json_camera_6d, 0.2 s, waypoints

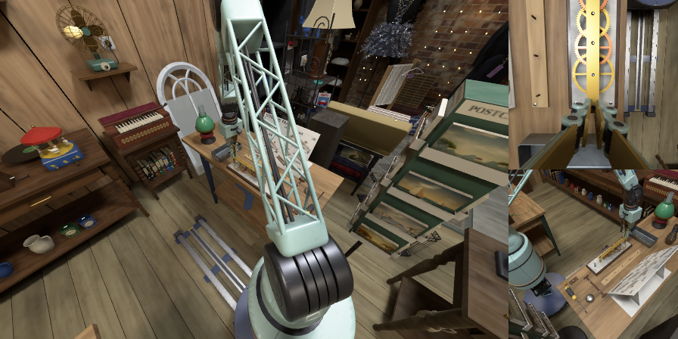R -136 -102 1116, 0 71 70, -77 45 -45, 8. Base. Camera 1598, 0 -71 -70
{"arm": {"position": [-0.136, -0.102, 1.116], "rotation": [0.638, 0.542, -0.547, -0.770, 0.450, -0.452], "gripper": 0.008}, "base": [0.000, 0.000, 0.000]}

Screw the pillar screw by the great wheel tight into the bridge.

{"arm": {"position": [-0.137, -0.102, 1.117], "rotation": [0.644, 0.539, -0.542, -0.765, 0.453, -0.458], "gripper": 0.016}, "base": [0.000, 0.000, 0.001]}
